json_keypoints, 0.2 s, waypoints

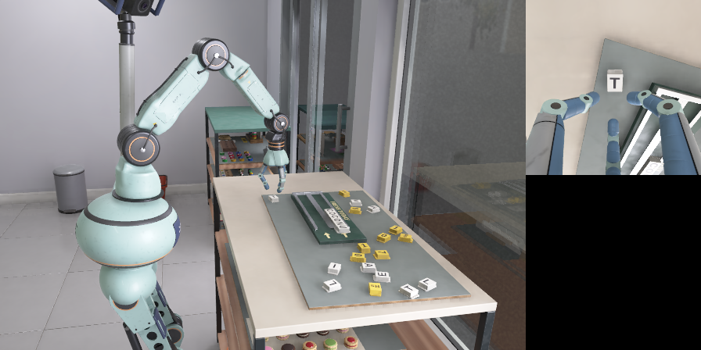R 478 125 73, 0 0 -100, 96 -29 0, 46, tips 0 -31 146, 27 15 146, -27 15 146. Base. Camera 107 -1493 658, 18 93 -31, 98 -19 1
{"arm": {"points": [477.5, 125.2, 193.3, 446.1, 134.4, 73.3, 509.4, 115.3, 73.4], "thumb": [0.0, -31.2, 146.4], "index": [26.9, 15.1, 146.3], "middle": [-27.0, 15.4, 146.2]}, "base": [0.0, 0.0, 0.000]}

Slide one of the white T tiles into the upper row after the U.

{"arm": {"points": [478.3, 124.2, 193.3, 446.9, 133.5, 73.3, 510.0, 114.5, 73.4], "thumb": [0.0, -31.2, 146.8], "index": [26.8, 15.3, 146.8], "middle": [-26.9, 14.7, 146.4]}, "base": [0.2, 6.9, 0.000]}
